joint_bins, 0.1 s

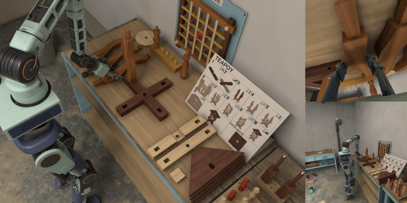R joints -29 66 -3 128 19 -49 12, 465 124 37, 61 0 -79, 0 100 0, 55. Torso joints 438. Base. Camera -40 -829 1247, 37 46 -81, 79 -61 1

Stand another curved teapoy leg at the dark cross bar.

128 128 128 128 128 128 128 83 128 128 128 128
